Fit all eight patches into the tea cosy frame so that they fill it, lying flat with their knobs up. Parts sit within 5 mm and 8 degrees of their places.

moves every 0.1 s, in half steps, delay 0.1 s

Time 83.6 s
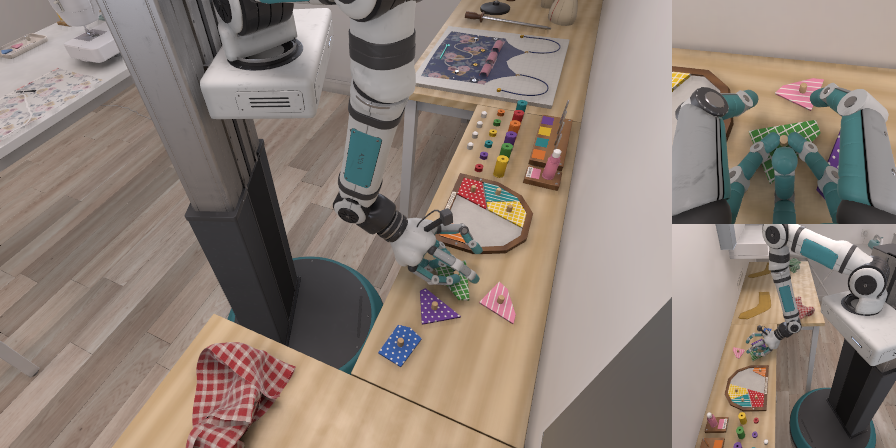C547 R546668368576560476436564459045t500441646i557482647m507510647r513483593l488496647e508530370

R511470539500478500500
R522476565499462498500
R533484591499444498500
R540494610500432500500
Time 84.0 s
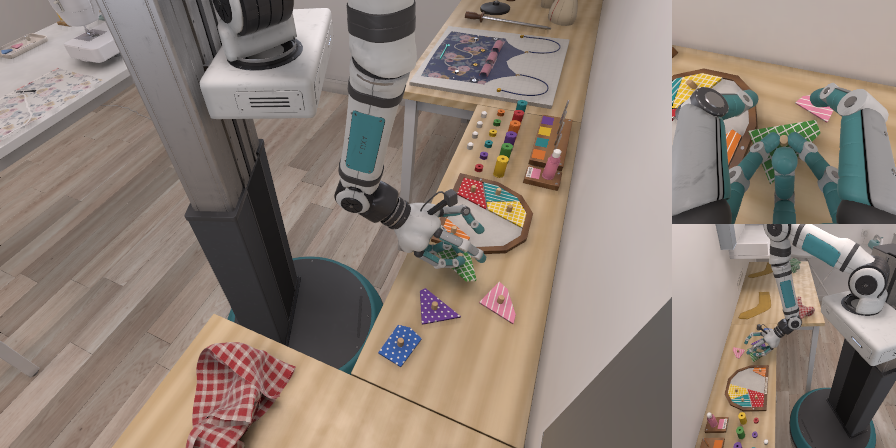C547 R549662377579560488443564449045t500441646i557482647m507510647r513483593l488496647e508523373

R545498619502428499500
R544500617502430499500
R536502601500440500500
R528506578500452500500
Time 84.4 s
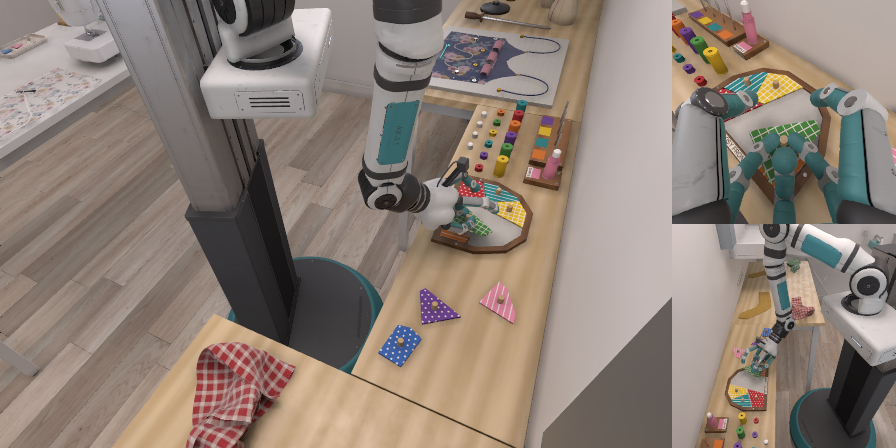C547 R558661403575560529476564427045t500441646i557482647m507510647r513483593l488496647e515522381

R517512547502470499500
R506516521502484499500
R501516506
R499512503
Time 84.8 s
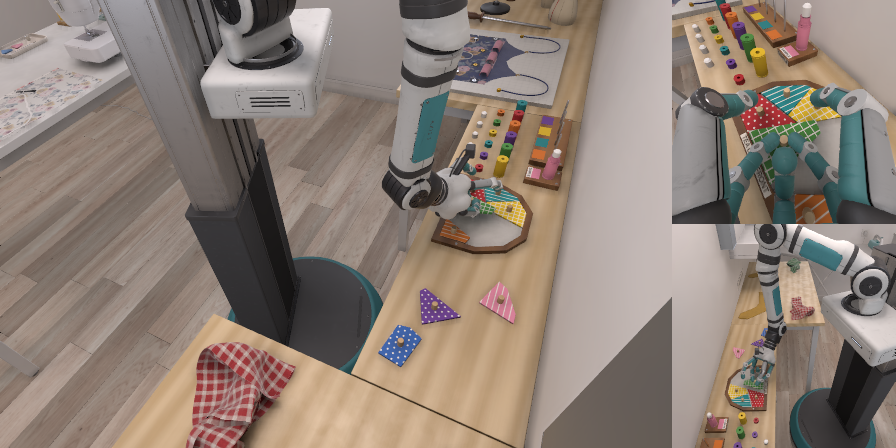C547 R562664415565560546494565424045t500441646i557482647m507510647r513483593l488496647e521525386

hold
R498500501
hold
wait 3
R496502502
